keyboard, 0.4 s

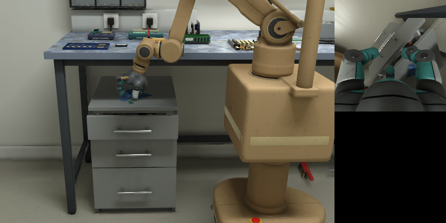R -151 491 1524, -34 92 18, -25 -27 93, 52, tips 0 -38 119, 31 18 118, -31 18 118. Camera 709, 0 35 94, 100 -1 0

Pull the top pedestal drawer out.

> a22 f43 w64 i7 e13 l4 z7
